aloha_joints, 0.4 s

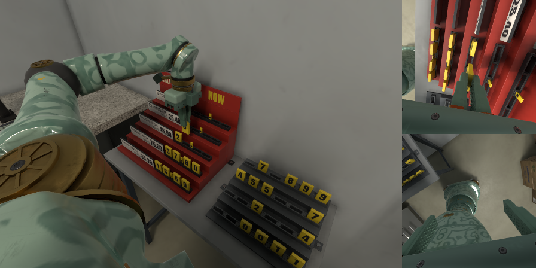R joints 135 41 -80 117 -97 133 -144, 313 -153 427, 0 0 -100, 0 -100 0, 110. L joints 108 93 -97 103 -127 114 -101, 369 534 189, 0 0 -100, 96 29 0, 7. Torso joints 323. Base. Head 56 38. Camera 120 72 551, 44 65 -62, 83 -56 0
[1.878, 1.623, -1.688, 1.796, -2.224, 1.993, -1.760, 0.06, 2.355, 0.710, -1.394, 2.044, -1.684, 2.320, -2.513, 1.00, 0.323, 0.000, 0.000, 0.000, 0.979, 0.669]

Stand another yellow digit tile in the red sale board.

[1.795, 1.622, -1.757, 1.791, -2.151, 1.777, -1.657, 0.00, 2.356, 0.710, -1.394, 2.044, -1.684, 2.320, -2.513, 1.00, 0.323, 0.000, 0.000, 0.000, 0.977, 0.669]
